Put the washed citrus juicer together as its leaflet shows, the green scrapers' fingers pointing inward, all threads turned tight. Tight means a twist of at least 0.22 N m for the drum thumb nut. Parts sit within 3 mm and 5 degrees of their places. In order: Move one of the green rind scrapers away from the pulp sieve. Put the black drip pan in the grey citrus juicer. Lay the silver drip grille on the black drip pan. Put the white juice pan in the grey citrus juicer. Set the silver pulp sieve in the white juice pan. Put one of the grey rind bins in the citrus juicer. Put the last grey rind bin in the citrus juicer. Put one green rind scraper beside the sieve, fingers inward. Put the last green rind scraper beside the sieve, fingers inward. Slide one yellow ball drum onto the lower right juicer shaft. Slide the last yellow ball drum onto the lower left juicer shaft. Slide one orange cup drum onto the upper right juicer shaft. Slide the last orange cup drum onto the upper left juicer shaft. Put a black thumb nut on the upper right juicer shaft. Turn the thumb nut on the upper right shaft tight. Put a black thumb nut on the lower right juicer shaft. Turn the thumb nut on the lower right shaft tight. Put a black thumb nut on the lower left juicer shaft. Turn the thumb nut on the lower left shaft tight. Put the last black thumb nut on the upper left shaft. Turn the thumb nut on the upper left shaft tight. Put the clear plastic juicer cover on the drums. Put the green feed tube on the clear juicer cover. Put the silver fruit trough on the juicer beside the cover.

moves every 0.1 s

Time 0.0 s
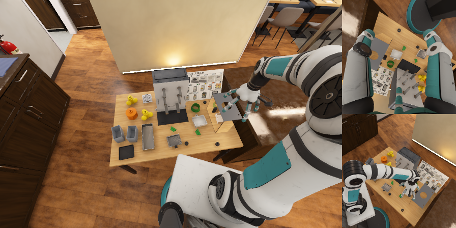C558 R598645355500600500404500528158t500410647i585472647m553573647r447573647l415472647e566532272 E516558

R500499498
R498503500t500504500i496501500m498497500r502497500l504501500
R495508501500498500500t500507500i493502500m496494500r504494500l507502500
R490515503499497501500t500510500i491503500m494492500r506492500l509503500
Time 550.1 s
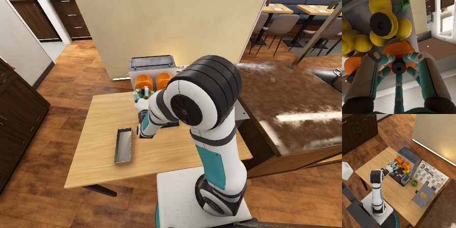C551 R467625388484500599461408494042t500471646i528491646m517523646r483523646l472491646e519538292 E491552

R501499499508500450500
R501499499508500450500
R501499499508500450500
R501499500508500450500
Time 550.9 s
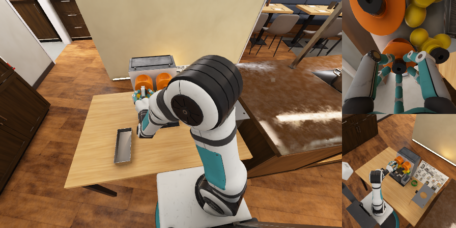C551 R467625388484501599409539485042t500471646i528491647m517524646r483523646l472491646e519538292 E491552

R501498500509500450500
R502499499508500450500
R502499499508500450500
R501499499508500450500
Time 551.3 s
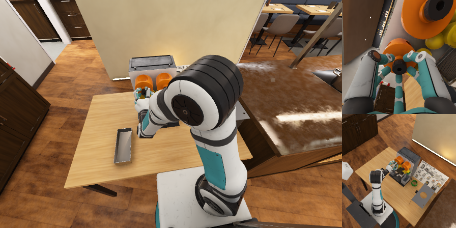C551 R467625388484500599463593494042t500471646i528491647m517524646r483523646l472491646e519538292 E491552

R501500500508500450500
R501499500508500450500
R501499499508500450500
R501499499508500450500
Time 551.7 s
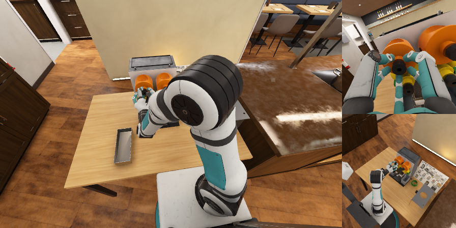C551 R467625388484500599539592506042t500471646i528491647m517524646r483523646l472491646e519538292 E491552

R502499499508500450500
R502499499508500450500
R501499499508500450500
R501499500508500450500
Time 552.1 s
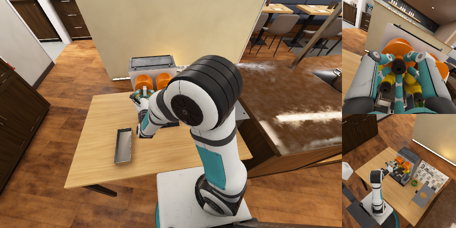C551 R467625388485500599588546513042t500471646i528491647m517524646r483523646l472491646e519538292 E491552

R501499500508500450500
R501499499508500450500
R501499499508499450500
R501499499508499450500
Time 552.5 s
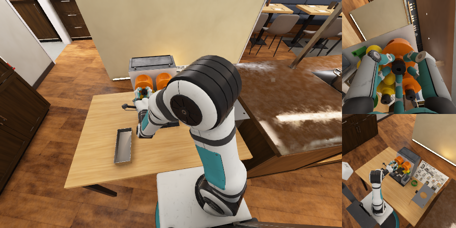C551 R467625388485500599594470515042t500471646i528491647m517524646r483523646l472491646e519538292 E491552

R502499499508500450500
R501499499507500454500
R501499500505500472500
R501498500502500491500
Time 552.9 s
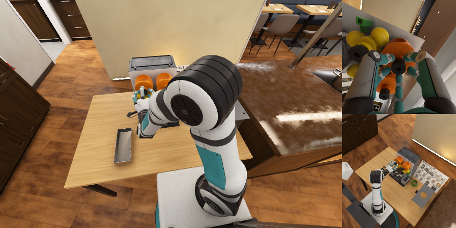C551 R467625388484500599550414508042t500471646i528491647m517524646r483523646l472491646e519538293 E491552

hold
hold
R501499499500500500500t500501500i498500500r501499500l501501500
Rt500504500i495501500m498497500r503496500l504502500
hold
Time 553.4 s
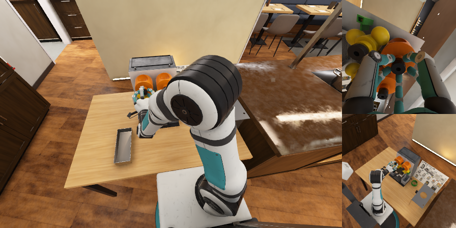C551 R467625388484500599549413508041t500472646i526491647m517523646r484523646l473491646e519538292 E491552

Rt500504500i495502500r503496500l504501500
Rt500504500m498497500r502497500l504501500
hold
Rt500499500m498497501l500500499
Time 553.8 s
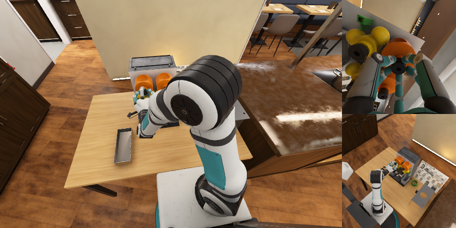C551 R467625388484500599549413508032t500476647i522493647m514520646r486519647l476493647e519538292 E491552

Rt500507497i489504495m495493496r507491495l511503495
R501499500499500504500t500514493i479507488m489485490r512483489l521506489
R501499499497500522500t500517491i477507485m488484487r514481486l524507486
R501499499494500541500t500510495i485505492m493491494r508487492l515504493
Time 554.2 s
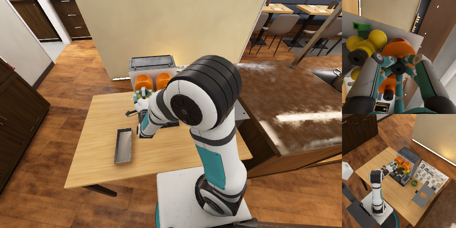C551 R467625389484500599567427510027t500478646i520493646m512517645r488518646l478494646e519538292 E491552

R501499499492500549500t500509496i486505493m494492495r508488493l514503493
R501499498492500550500t500510495i485505492m493490494r508487492l516503492
R501499499492500550500t500511495i483506491m492489493r510485491l518504491
R501499499492500550500t500512494i482506490m492488492r510484490
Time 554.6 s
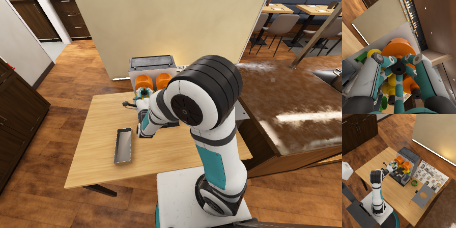C551 R467625389484500599598486516028t500478646i520493646m513517645r488518646l478494646e519538292 E491552

R501499499493500550500t500511494m492489493l518503491
R501499499493500550500i483506490r509485490
R501498499492500551500
R501498499492500551500
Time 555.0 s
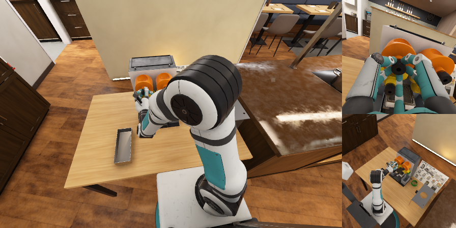C551 R467625389484500599573568511028t500478645i520494646m512518645r488518646l478494646e519538292 E491552

R501498498492500550500
R501498498492500550500i482506490m492488493r510484490
R501498499492500550500t500511494m492487492r510483489l519503490
R501498498493500550500
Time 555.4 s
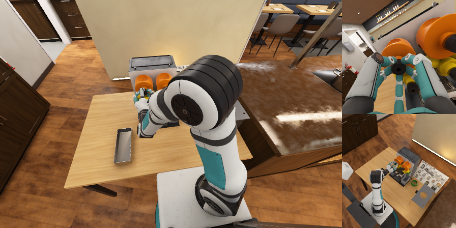C551 R467625389484500599505600500028t500478645i520494646m513518645r488518646l478494646e519538292 E491552

R501498498493500551500
R501498499492500551500
R501498498492500550500
R501498498492500550500
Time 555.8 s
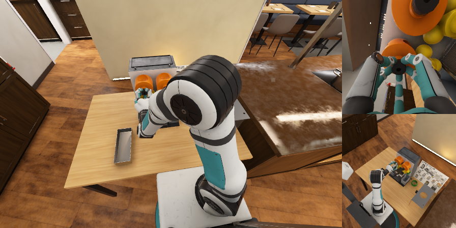C551 R467625389484500599434574489028t500478645i521494646m513518645r488518646l478494646e519539292 E491552

R501498499492500550500t500512494i481507489m491487492
R501498499492500550500
R501498498492500551500
R501498498492500551500
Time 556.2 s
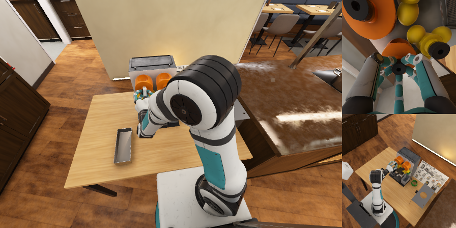C551 R467625389484500599401505484027t500478645i521494646m513517645r488518646l478494646e519539292 E491552

R501498499492500550500
R501498499492500550500
R502498499492500550500
R502498499492500550500
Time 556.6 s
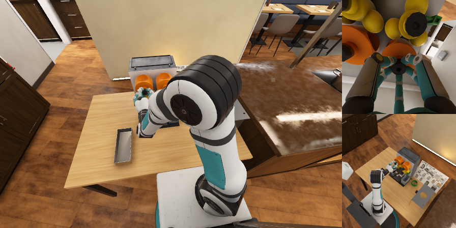C551 R467625389484500599427433489027t500478645i521494646m513517645r488518645l478494646e519538292 E491552

R502498499492500551500t500512494m492488493
R502498499493500551500
R502498498493500550500
R502498498493500546500
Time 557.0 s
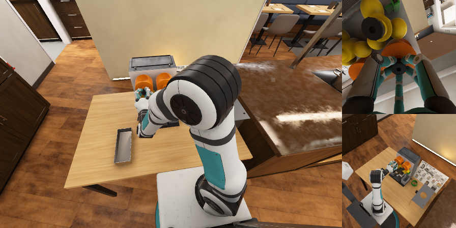C551 R467625389484500599494400499027t500478646i521493646m513517645r488518645l478493646e519539292 E491552

R502498499495500529500
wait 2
Ri482507489m493489493r509484490
Rt500509495i486506492m494492495r507488493l514502493
Rt500503499i495502498m498497499r502496498l505501498
Rt500499500i500500501m500501500r500501500l499500500
Ri501500500
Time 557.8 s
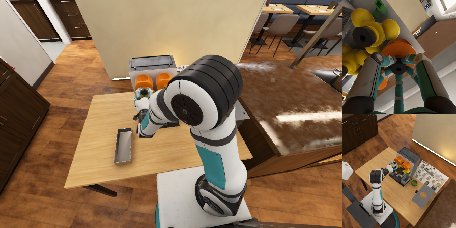C551 R467625389484500599511401502030t500476646i522493647m513518645r487518646l477493646e519538292 E491552

R501499499m500501500r500501500
Rt500500499i500500499m501501500r499501500l499500500
Rt500498499i502500499m502502499r498502499l497499499
Rt500496500i504499500m502503500r498503500l496499500
Rt500496500i504499500m502502500l497499500
Rt500498500i504499500m501502500r498502500
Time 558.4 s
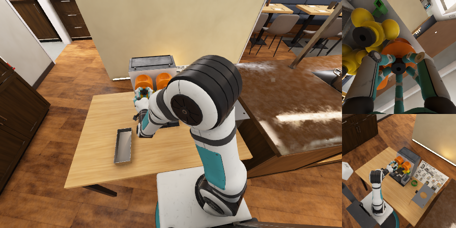C551 R467625389484500599511401502036t500473646i525492646m515521645r485521645l474492646e519538292 E491552

R501499499501500497500t500499500m502502501r498502500l499499500
R501499499504500480500m502502501r498502500
R501499499506500461500t500499501m501502501r498502501l499499500
R502499500507500452500m501502501
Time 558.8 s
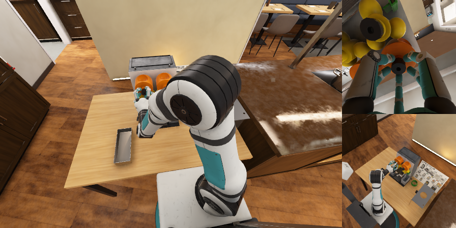C551 R467625389484500599489401498041t500471646i528491646m517523646r483523646l473491646e519538292 E491552

R502499500508500451500l499500501
R501499499508500451500
R500499499508500451500
R501499499508500452500
